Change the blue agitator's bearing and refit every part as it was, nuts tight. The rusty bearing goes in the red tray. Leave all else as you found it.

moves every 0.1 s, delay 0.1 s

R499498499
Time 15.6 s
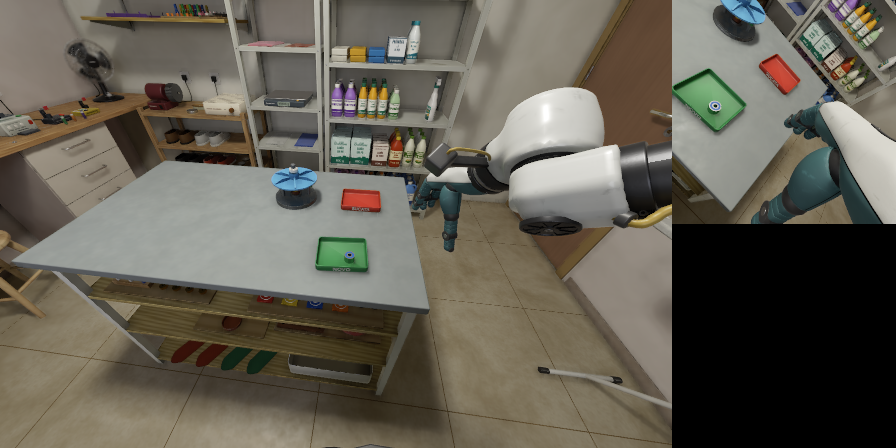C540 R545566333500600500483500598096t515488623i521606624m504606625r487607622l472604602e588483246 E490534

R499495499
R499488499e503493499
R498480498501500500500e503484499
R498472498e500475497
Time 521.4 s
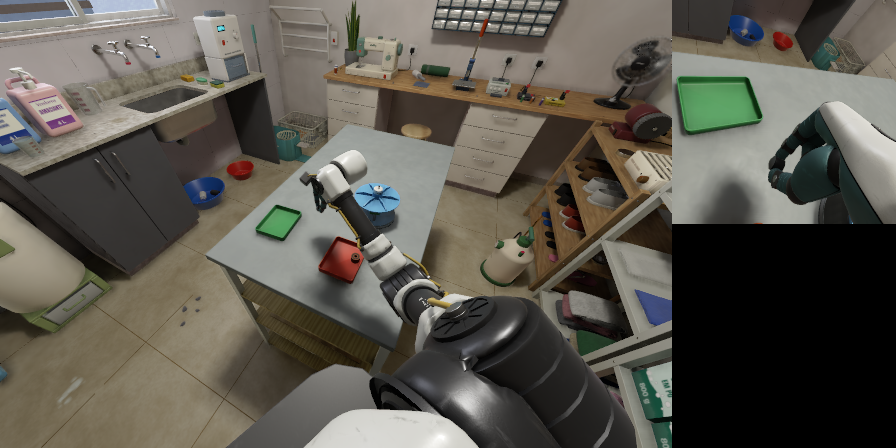C546 R486624392487599494458500591004t515533624i516558626m507545563r490543556l478542551e538613311 E462545

hold
hold
R500507498
R500519498
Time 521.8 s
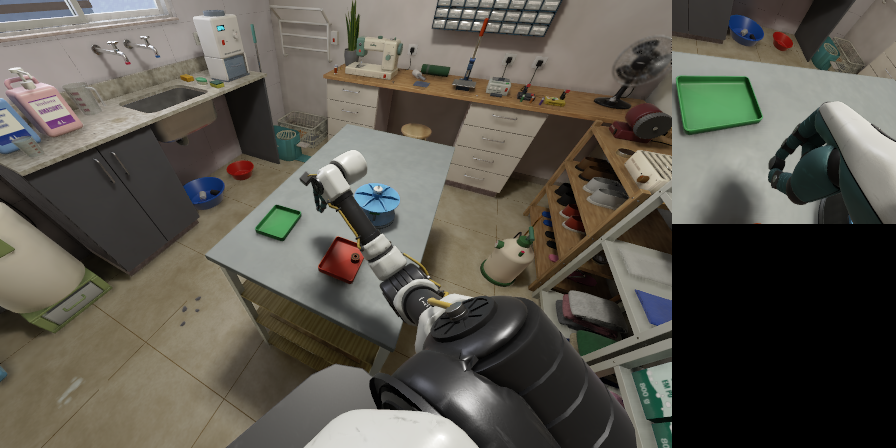C546 R486624392487599494458500591004t515533624i516558626m507545563r490543556l478542551e538613310 E462545

R500533498
R499542498
R499548497
R499546497
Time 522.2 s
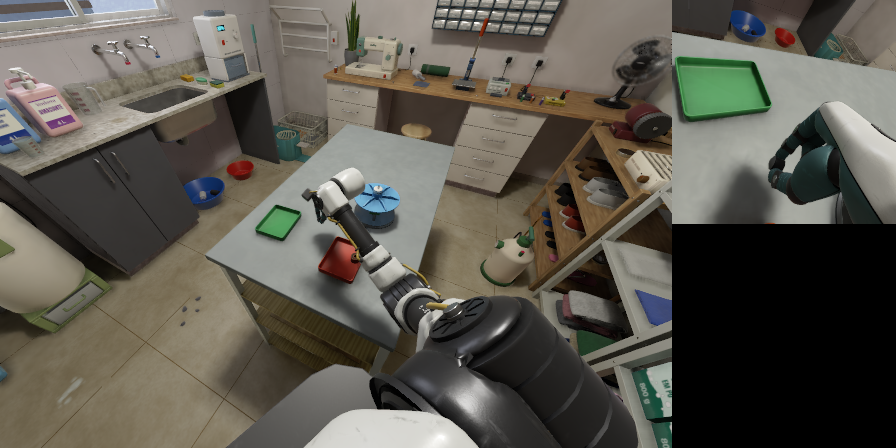C546 R486639391487599494458500591004t515533624i516558626m507545563r490543556l478542551e538616306 E462545

R500537498
R500526498
R500516499
R500510499
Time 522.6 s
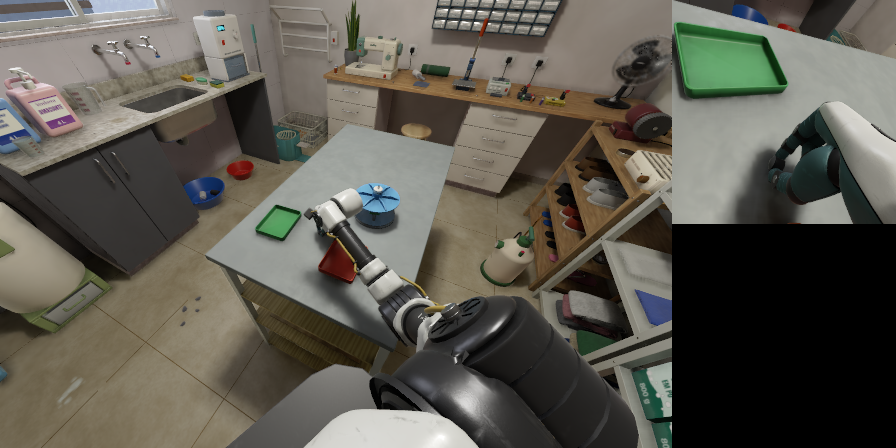C546 R486653391487599494458500591004t515533624i516558626m507545563r490543556l478542551e537619301 E462545

R500504499
hold
R500500498
hold
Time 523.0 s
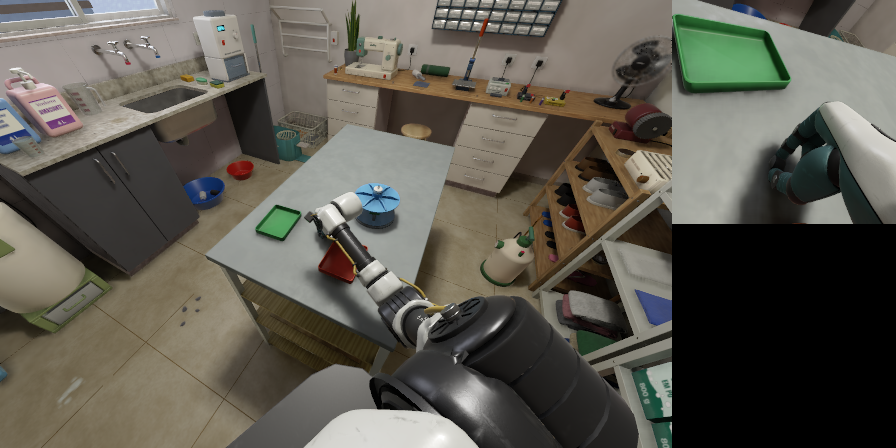C546 R486655391487599494458500591003t515533624i516558626m507545563r490543556l478542551e537620301 E462545

hold
Rt501506499i501492498
R499499498t500499500i500499500
Rt500498500i500502500
Rt500496500i500504500
R500499499t500491500i499511499m500500502r500499502l500499501
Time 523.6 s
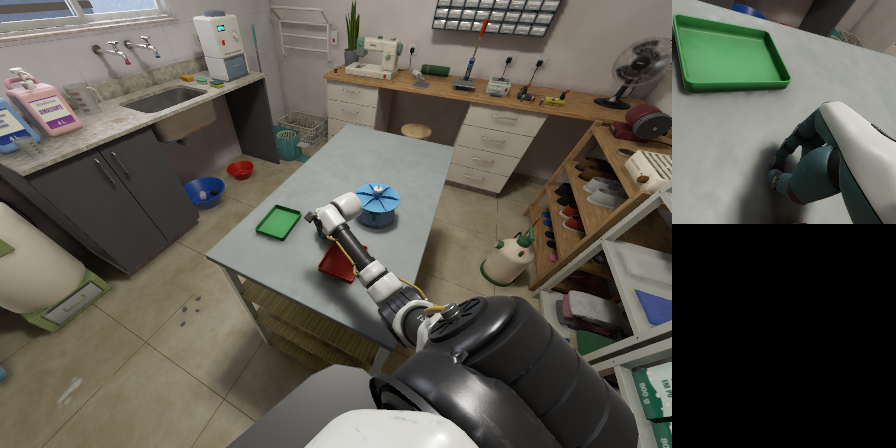C546 R486655391487599494458500591006t515531624i516560626m507545563r490543556l478542551e537620301 E462545

Ri499511499m500497504r500497503l501498505
Rt500495500i499511499m500500505r500498506l500499504
Rt501497500i500503500m500499508r500499504l501498504
Ri500499500r500500503l501499504
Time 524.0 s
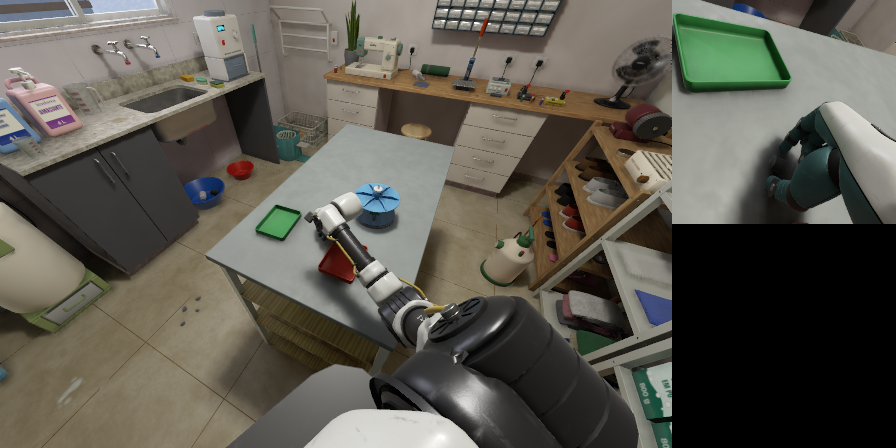C546 R486655391487599494458500591018t515524624i515571625m507543566r490540559l478540554e537620300 E462545

Rm500500505r500500502l501499504
R500496499i500498500r500500502
R499495499t500501500m500500502r500500502
R499493498501500498500r500500502l500500501
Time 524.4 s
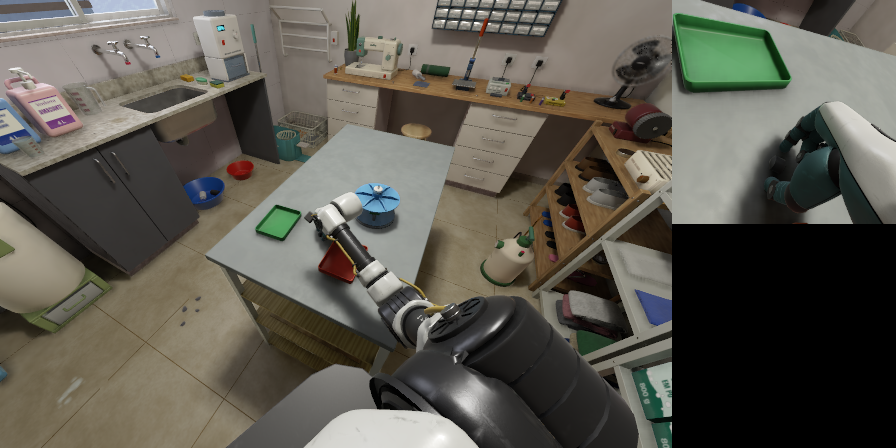C546 R486655391487599494458500591019t515523624i515570625m507544573r490540563l479539559e537620301 E462545

R499493498502500495500r500500502
R498493498504500491500
R496492498507500487500
R495493497508500483500
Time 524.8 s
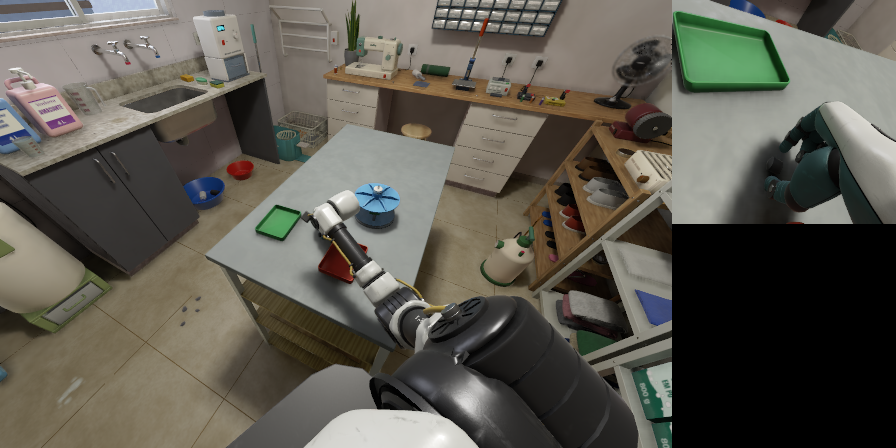C546 R486653391494600497458500591018t515524624i515570625m507543574r490540565l479539559e534620300 E462545

R496494497508500482500
R497497497508500481500
R497498497509500481500
R496498497509500482500
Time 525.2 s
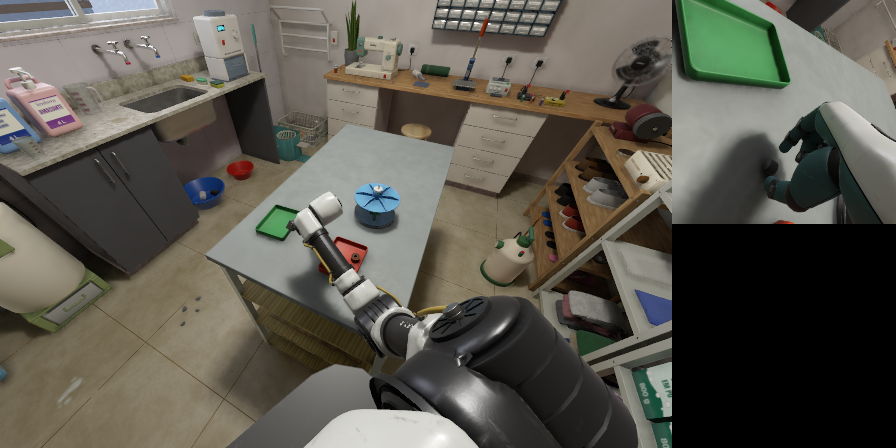C546 R486651391518598508458500591018t515524624i515570625m507543574r490540566l479539559e523622296 E462545

R496498497509500482500
R497498497509500481500
R497498497509500481500
R497499498509500481500
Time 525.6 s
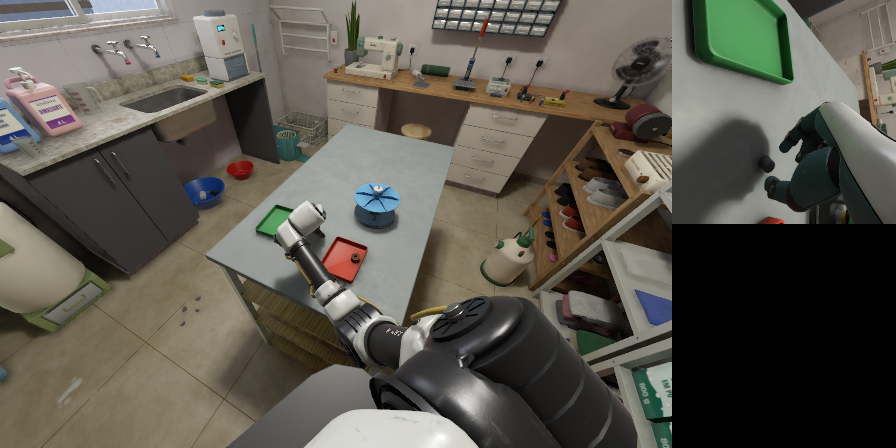C546 R485651391542589519458500591018t515524624i515570625m507543574r490540566l479539559e513622291 E462545

R497499498509500482500
R497500498508500482500
R498499498508500482500
R498499498507500484500
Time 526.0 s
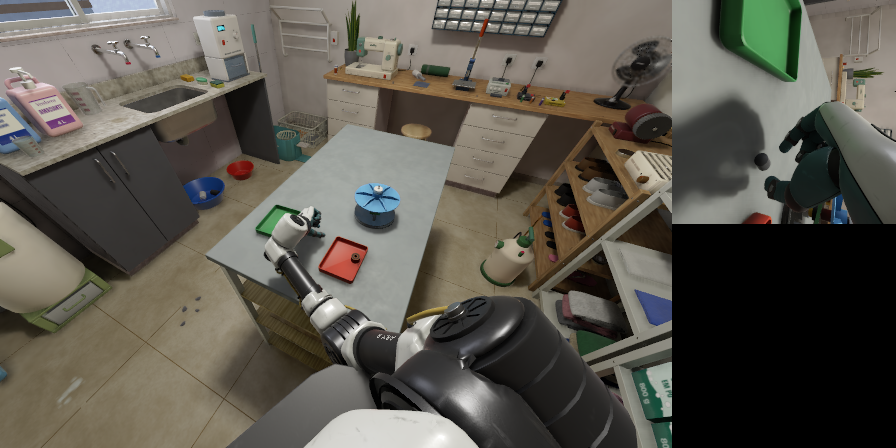C546 R485651391562573529458500591018t515524624i515570625m507543574r490540566l479539559e507622288 E462545

R499499498506500489500
R499498498504500493500
hold
hold
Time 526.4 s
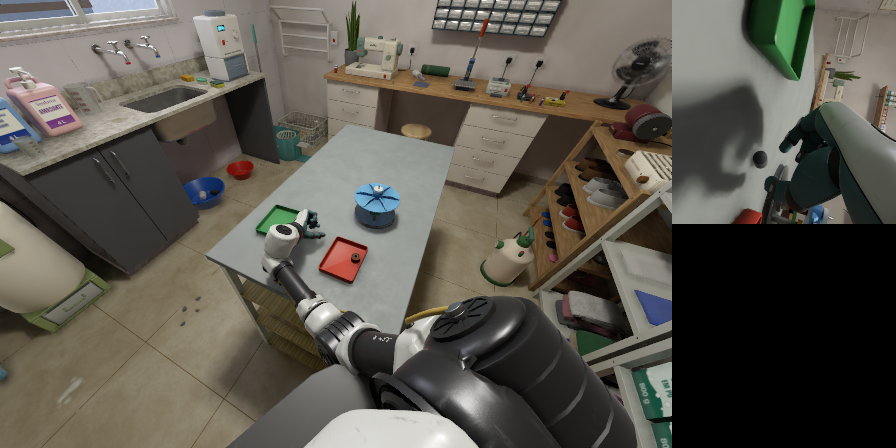C546 R485650391574558534458500591018t515524624i515570625m507543574r490540566l479539559e504621287 E462545

hold
R499504498500499500500t500502500i501498500
R498509497t500506499i501494499m500500499r500500499l500501499
R498512497500499500500t500502500i500499500m499500500r500500501l500501500
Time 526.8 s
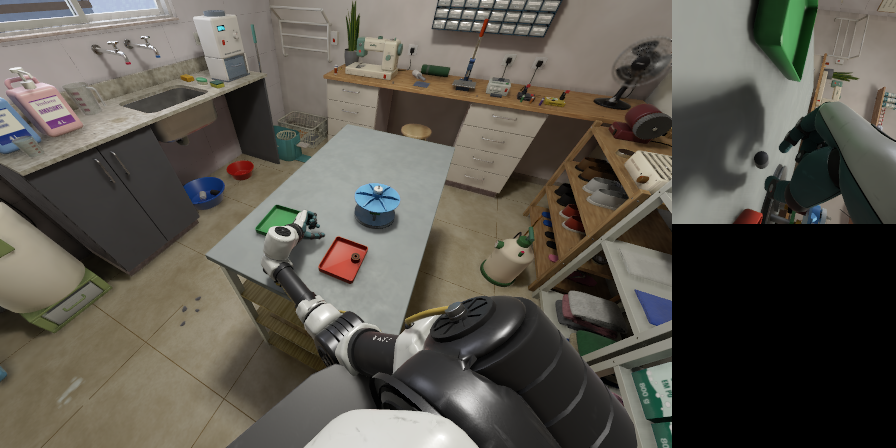C546 R485652390574557535457500590016t516525624i515569625m507543574r490540566l479539559e504621287 E462545

R499510498t500506499i500495499m500500499r500500499l500500499
R500506498t499500500i500501500m500500501r500500501l500500501
Rt500505499i500495499m500500499r500500499l501500499
Rt500499500i500501500m500500501r500500501l501500501
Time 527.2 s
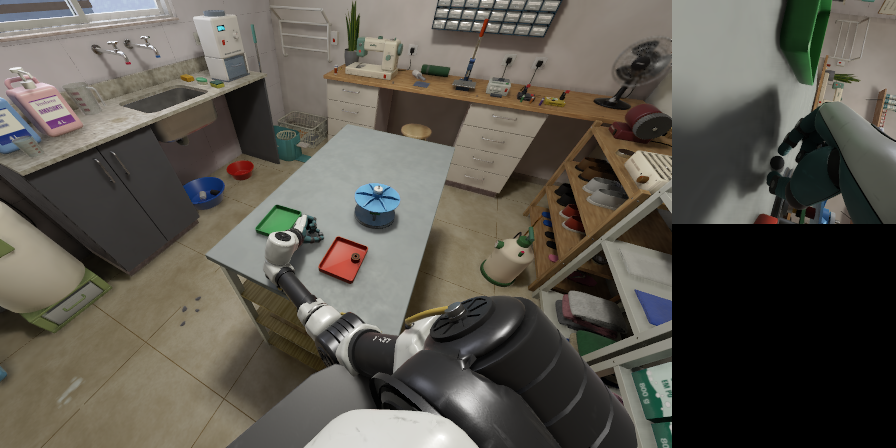C546 R484656390574557535457500590010t515529624i516566624m507543574r490540565l478539559e504622287 E462545

Rt500504499i500496499m500500499r500501499l500500499
Rt499496501i499503501m500500501r500500501l500500501
Rt499501501i499500501
Rt500501501i500499501
Rt500504500i500497500
Rt500504500i500496500
Rt500504500i500496500
Ri500496500
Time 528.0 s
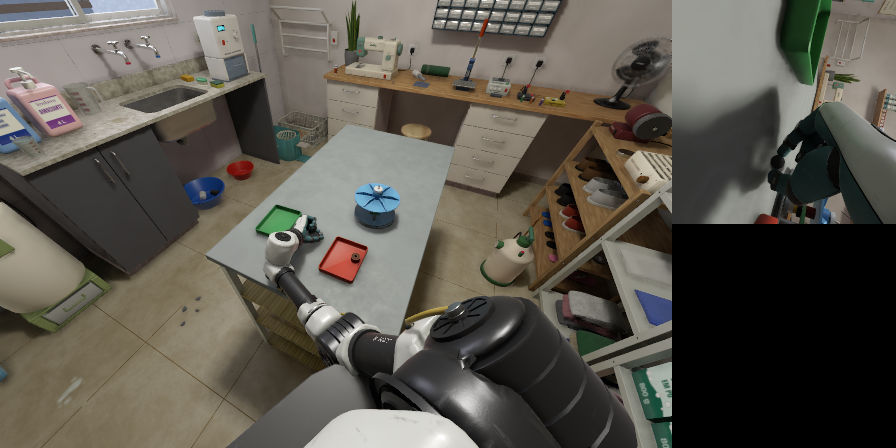C546 R484656390574558535457500590006t515532624i515563625m507543574r490540566l479539560e504622287 E462545

Rt500501499i500498499
Rt501506498i501494498m500501499r500500498l500500499
Rt502511496i502490496m500500497r500500497l500500497
Rt502512496i502489496l501500497
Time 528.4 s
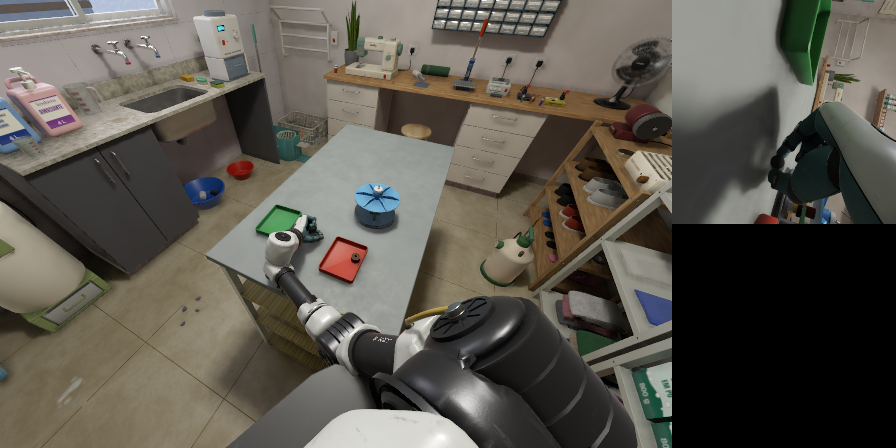C546 R484656390574558535457500590004t515533624i515561625m507543574r490540566l479539560e504622287 E462545

Rt501511497m500500497r500500497
Ri501490497m500500497r500500497l501501498
Rm500500497l500500498
Rm500500497r500500497l500500498
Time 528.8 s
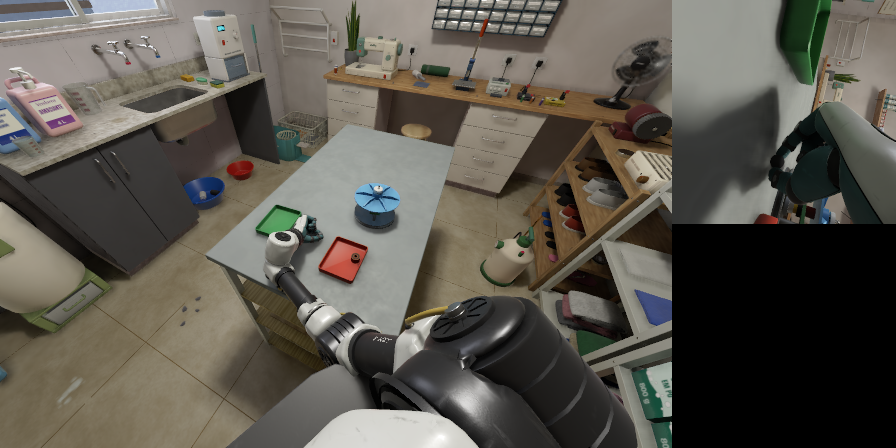C546 R484656390574557535457500590003t515534624i516560624m507544570r491540562l479540556e504622287 E462545

R500493499m500500497r500500497l500500498
R500483499
R500480499499500503500m500500497r500501498l500501498
R501484500496501510500
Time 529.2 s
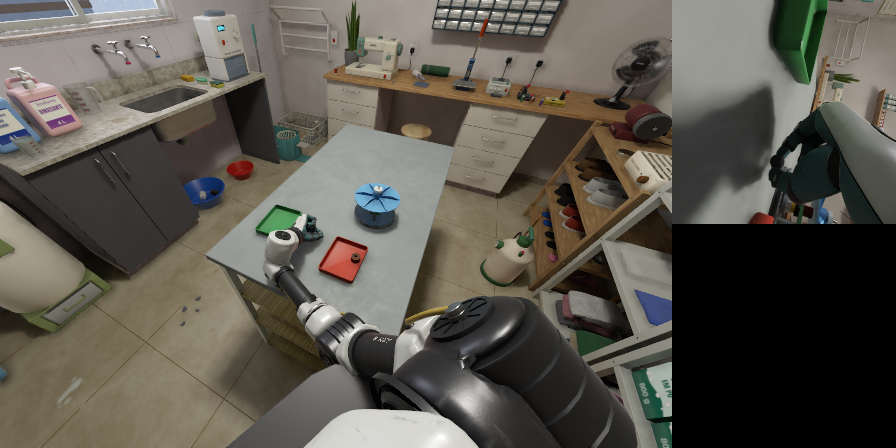C546 R484653390574558535457500590003t515534624i516560625m507544567r491540559l479540554e504622286 E462545

R503491500494502515500
R503493501493502517500m500501498r499501499l500501498
R502494500493502517500
R502494500492502518500
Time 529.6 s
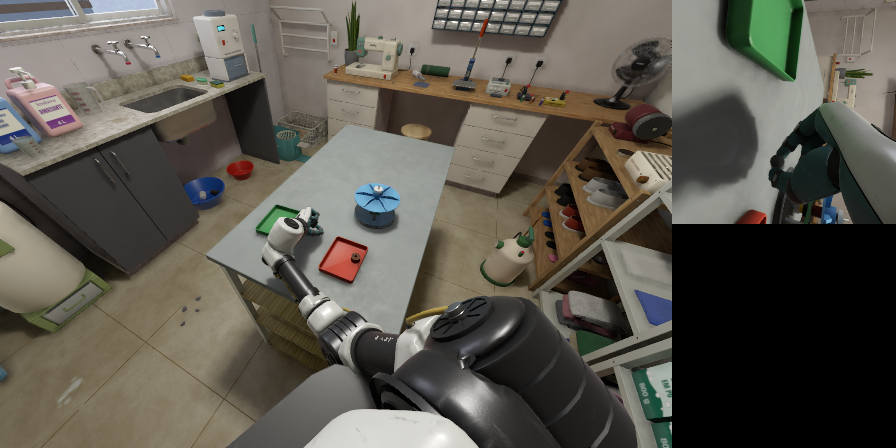C546 R485650390563572529459499591003t515534624i516560625m507544564r490541557l479541552e506622288 E462545

R503494500492503518500r500501499
R503495500492503518500
R503495501493502518500
R503495501493502518500
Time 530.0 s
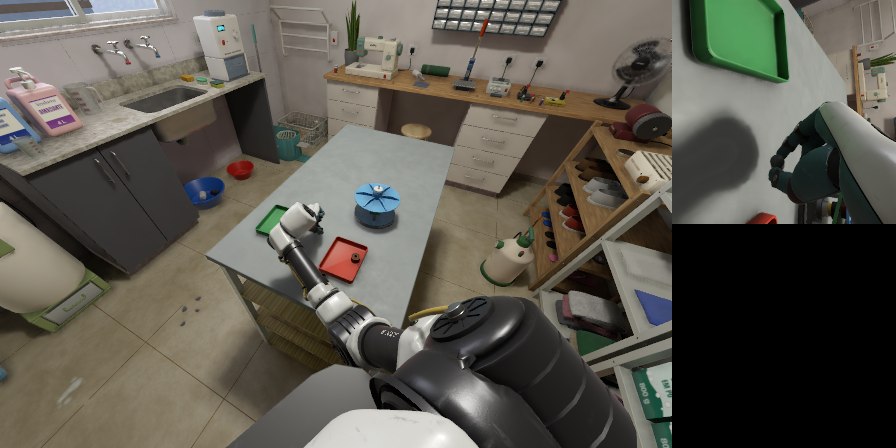C546 R485649390544588519462499592003t515534624i516560625m507545563r490542556l478542551e511622291 E462545

R503496500493502518500
R504496500492502518500
R504497501493502518500
R504498501493502519500
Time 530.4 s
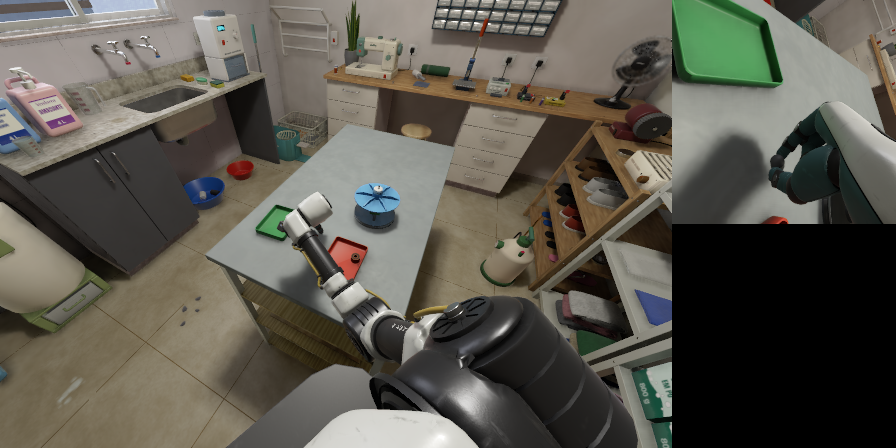C546 R485648391521597508464500593003t515534624i516560625m507545563r490542556l478542551e519622296 E462545

R504499500494502519500
R504500500494502519500
R504500500494502519500
R504500500494502519500
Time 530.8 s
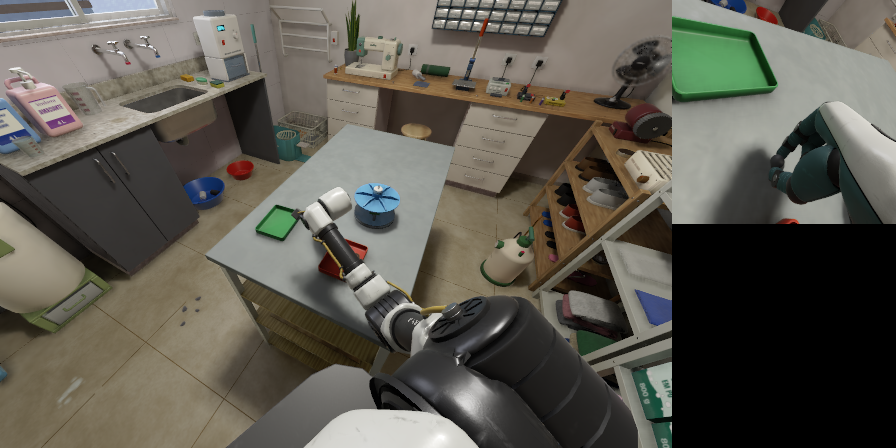C546 R486649391495600499467499594003t515534624i516560625m507545563r490542556l478542551e532621299 E462545

R503500500494502519500
R503501500494502519500
R503501500494502518500
R503501500494502518500
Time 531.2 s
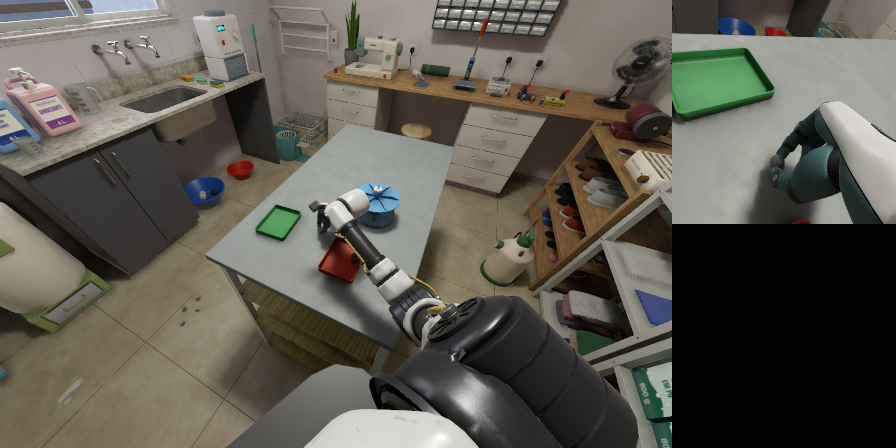C546 R486649391469595491470499595003t515534624i516560625m507545563r490542556l478542551e544618301 E462545

R503501499495502517500
R503501499496502514500
R502503499497501509500
R500507499499501504500
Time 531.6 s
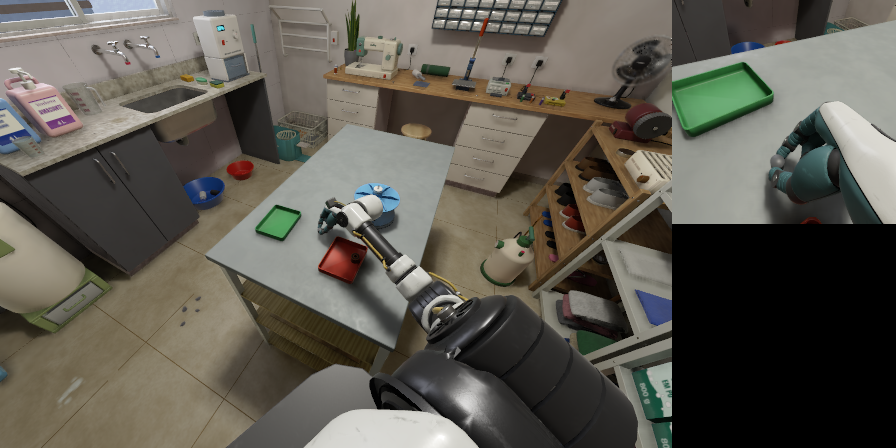C546 R487650391448584485473500596003t515534624i516560625m507545563r490542556l478542551e553616302 E462545

R500510499
R499512499500500500500
R499509499
hold
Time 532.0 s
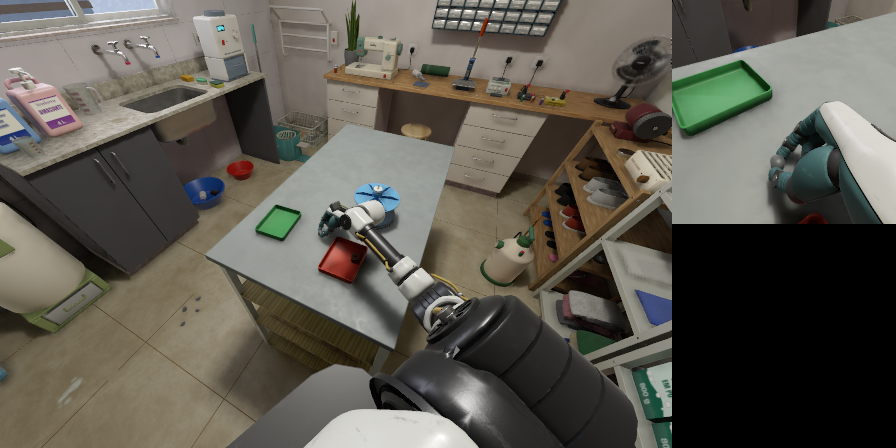C546 R487654391445582485473500596003t515534624i516560625m507545563r490542556l478542551e553616301 E462545

hold
R500499499
hold
hold
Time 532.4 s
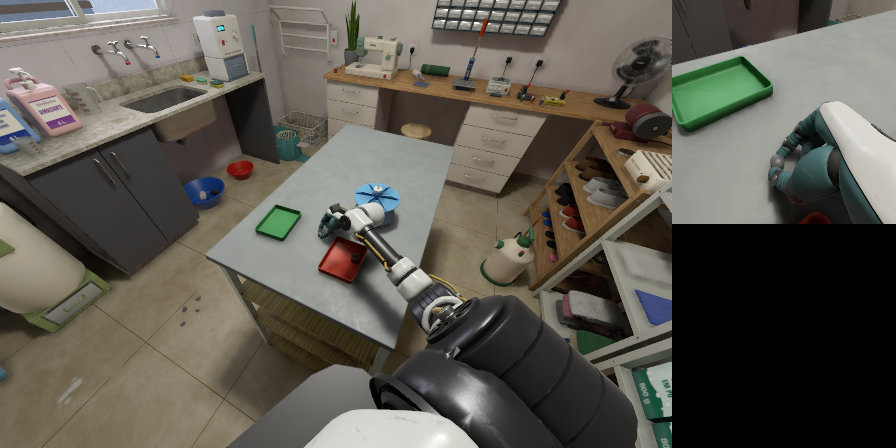C546 R487655391445582484473500596003t516534624i516560625m507545563r490542556l478542551e553616301 E462545

hold
R500499499500499500500t500506499i501495499
Rt499500500i500499500
Rt500498500i500502500
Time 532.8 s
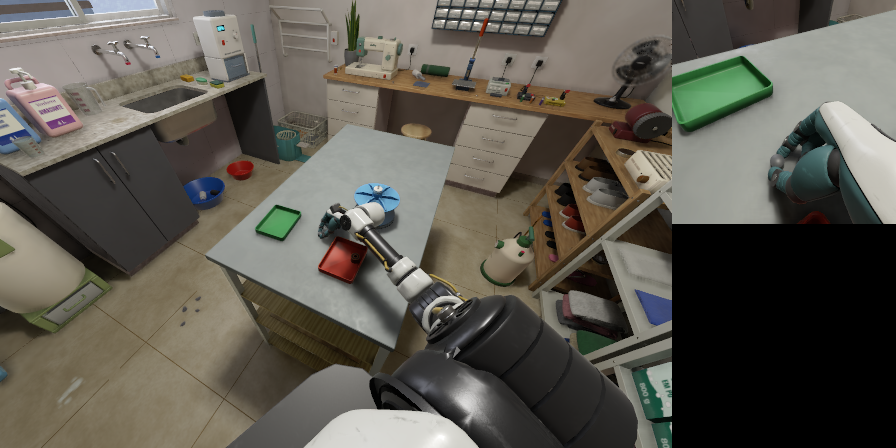C546 R487655391445582484472500596003t516534624i516561625m507545563r490542556l478542551e553616301 E462545

R499498499500501500500t500495500i500504500
R499496499t500488500i500511500m500500502r500499502l500499501
R499494499t499485500i499513500m500499505l500498505
R499494499501501498500t499491500i499507500m500500506r500499506l500499504
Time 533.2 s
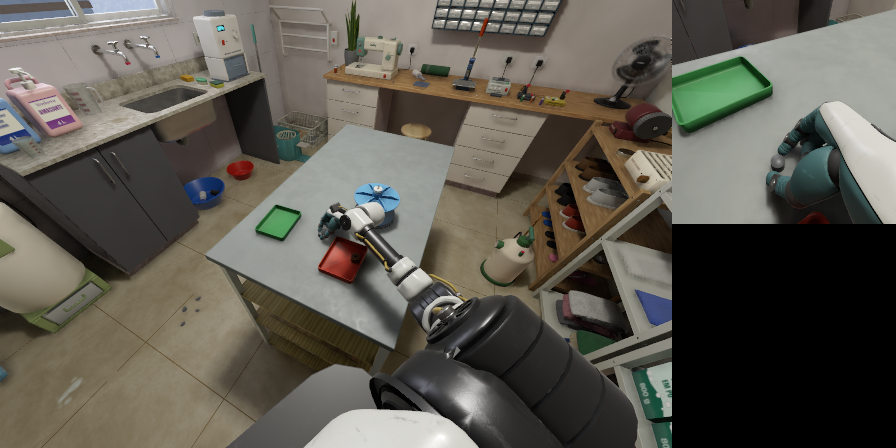C546 R487655391445582484473501596015t516526624i515569625m507545564r490541557l478541551e553616301 E462545

R498495498501503494500i500502500m499500506r500499504l501498504
R497494497501505491500m499500506l501499504
R497493498502507488500r500500502l501499504
R497493498502508486500r500500502
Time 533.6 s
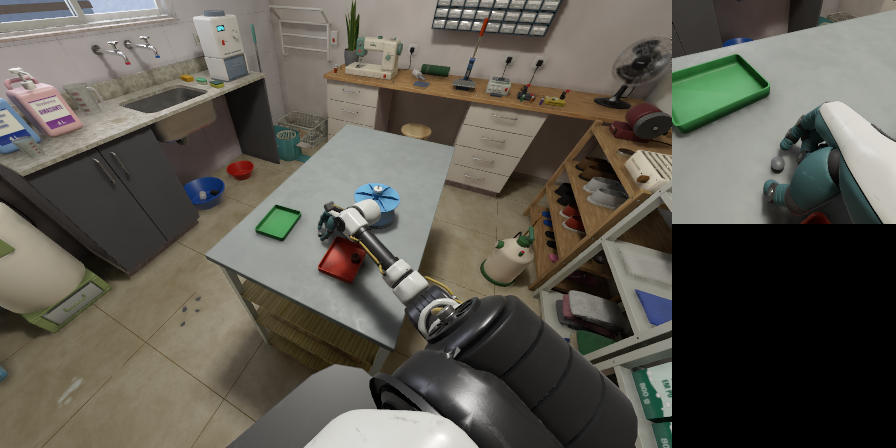C546 R486654391452587488478501598024t515520624i515574625m506544572r490540562l479539557e551617300 E462545

R497493498501508484500m500500502r500500502
R497492499501509484500m500500501r500500502
R497492499502509484500r500500502
R497493498502509484500
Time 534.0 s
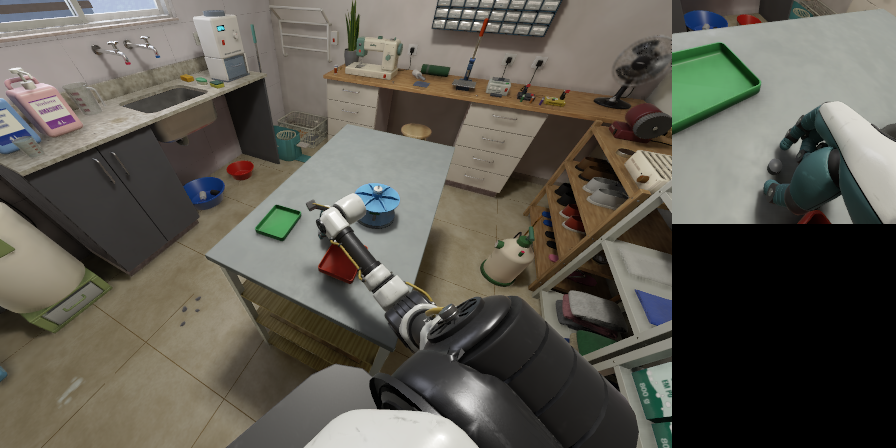C546 R486652391470595494490503600023t515520624i515574625m506544574r490540565l479539559e540621298 E462545

R497493498502508484500
R496493498501508485500
R497495498501507486500
R498495499501506489500
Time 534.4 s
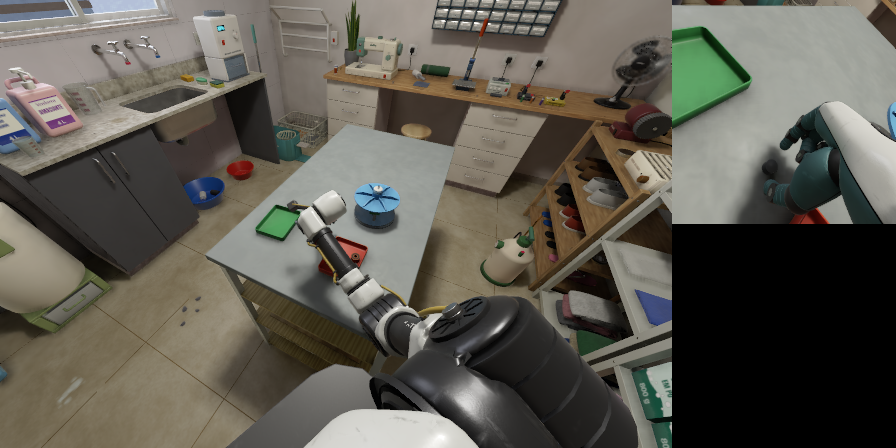C546 R486650391490599499503502600023t515520624i515574625m506544574r490540566l479539559e527622297 E462545

R499496499501504492500
hold
hold
R500498498500500499500
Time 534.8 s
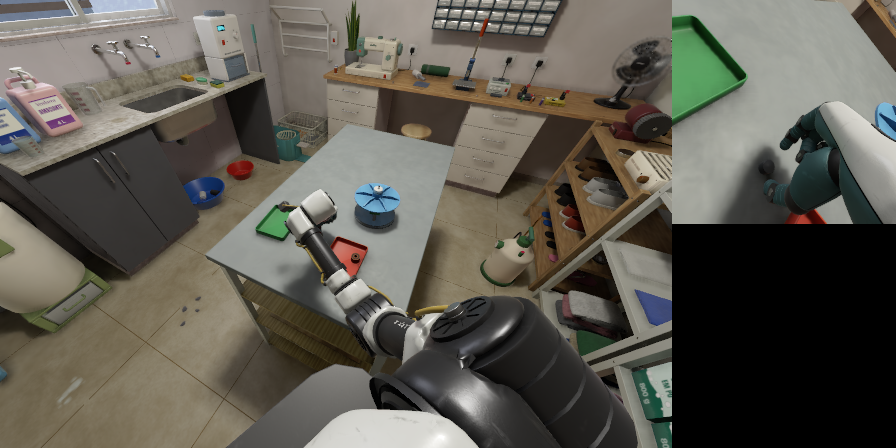C546 R486649391499600500507500600023t515520624i515574625m506544574r490540566l479539559e520621297 E462545

hold
hold
hold
R499499500t500504500i500496500
hold
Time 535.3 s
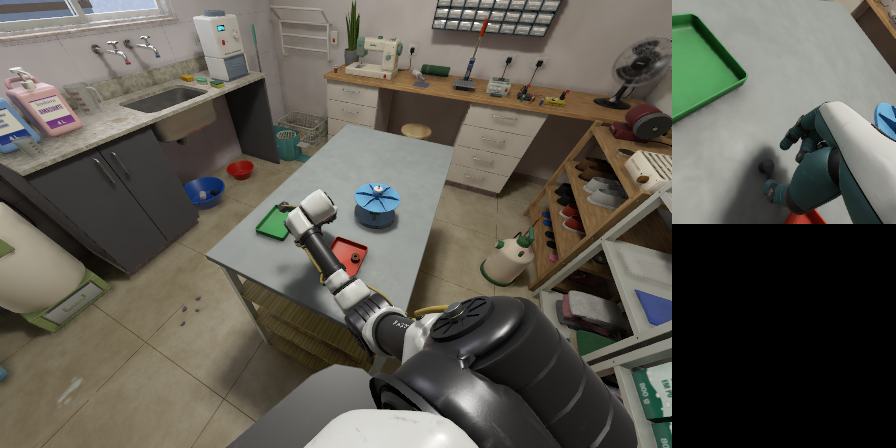C546 R486649391500600500507500600023t515520624i515573625m506544574r490540566l479539559e519621297 E462545

R499500500t500504500i500496500
R499500499t500504500i500496500
R499503499i500496500
R500507499t500501500i500498500
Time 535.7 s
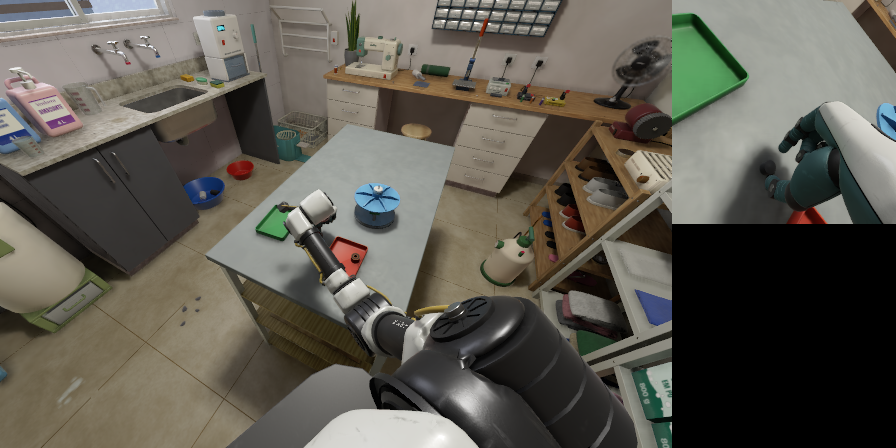C546 R486650391500600500507500600016t515525624i516569625m506544574r490540566l479539559e519621297 E462545

R500512499t500505499i500494499m500500499r500500499l500501499
R500513499t500501500i500498500m501500500r500500501l500501500
R500508498t500506499i500494499m500500499r500500499l500500499
Rt500501500i500499500m500500501r500500501l500500501
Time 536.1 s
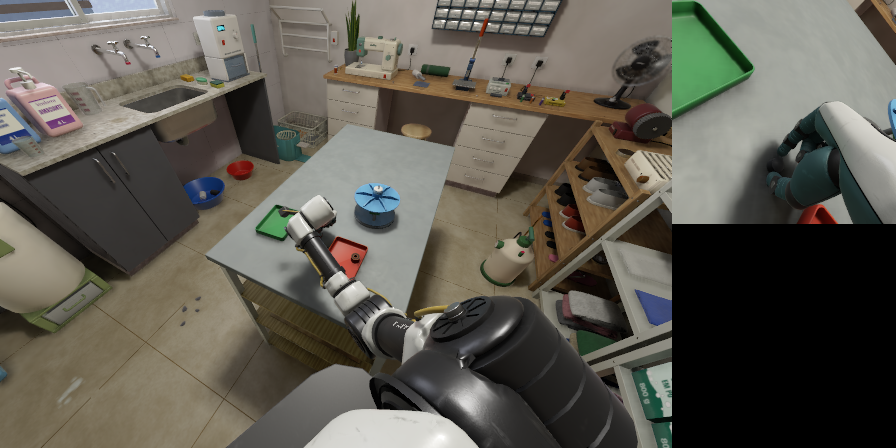C546 R486655391500600500507500600011t515528624i516564625m507544574r490540566l479539559e519621296 E462545

Rt500499500i499502500
R499498499t500497501
hold
Rt500504500i500497500
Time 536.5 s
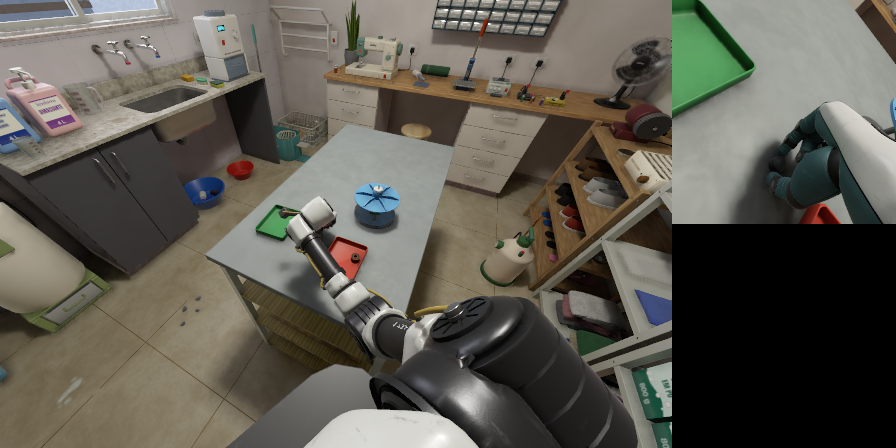C546 R486655391500600500507500600011t515528624i515565625m506544574r490540566l479539559e519622296 E462545

R500498499t500505500
Rt500505500i500496500
Rt500504500i501496500
Rt500504500
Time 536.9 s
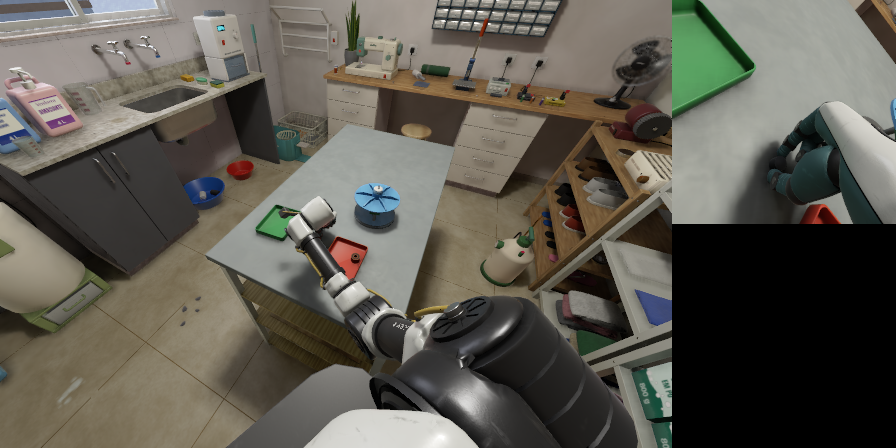C546 R486655391500600500507500600006t515532624i515562625m506544574r490540566l479539559e519621296 E462545

Rt500502499i500498499
Rt500506498i500494498m500500498r500500498l500500499
Rt501511496i501489496m500500497r500500497l501500497
Rt501512496m500500497
Ri502489497m500500497r500500497l501501497
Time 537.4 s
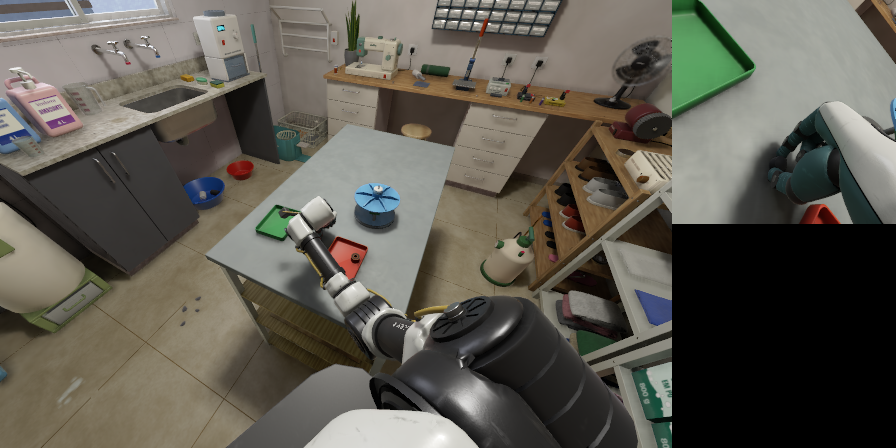C546 R486655391500600500507500600003t515534624i516561625m506544573r490540564l479539558e519621296 E462545

Rm500500497r500500497
Rm500500497l500500498
R500493499m500500497r500500497l500500498
R500483499
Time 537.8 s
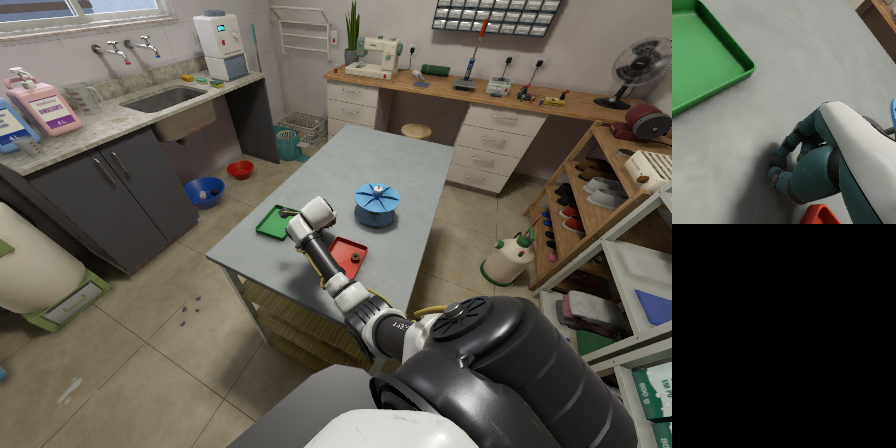C546 R486655391500600500507500600003t516535624i516561625m506544569r491540561l479540555e519621296 E462545

R505469501m500500497r500500497l500501498
R512458505
R522454511m500500497r499501498l500501498
R531457517
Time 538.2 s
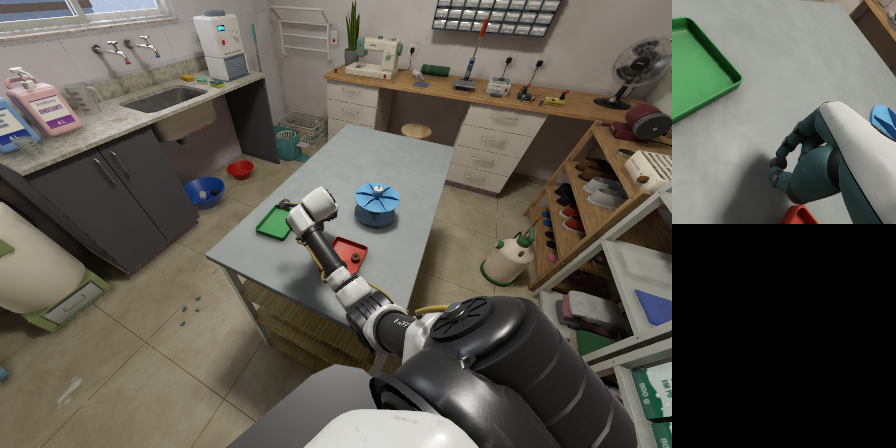C546 R488645392500600500508500600003t516535624i516561625m507544566r491540558l479541553e521620299 E462545

R538462520
R541464521t501510497m500501498r500501499l500501499
R541465521
R542466522
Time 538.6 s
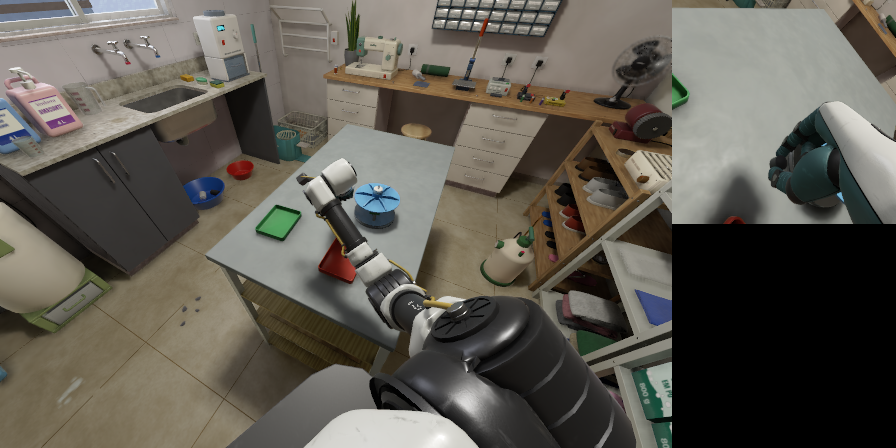C546 R502630400500600500507500600003t516534624i516561625m507544564r490541557l478542551e532614309 E462545

R543471522i501488496r500502499
R545475524
R547481524
R547486525
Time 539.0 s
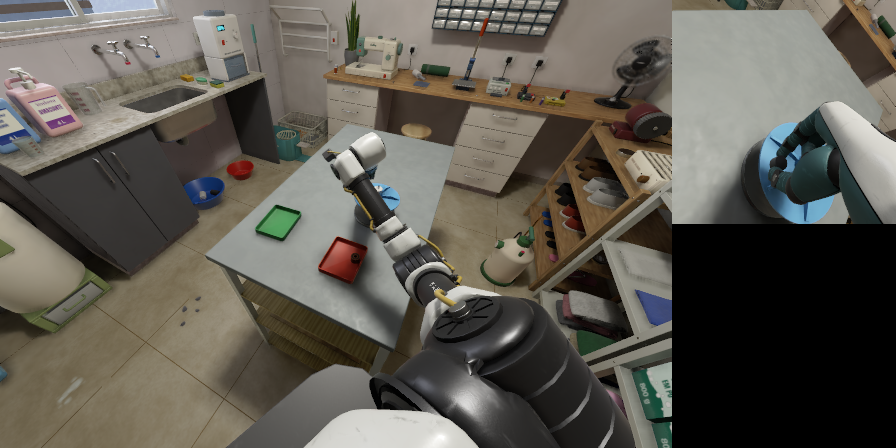C546 R519618410500600500507500600003t516534624i516561625m507545562r490543556l478542551e546604318 E462545

R541491521
R531494516
R519496508501501500500
hold
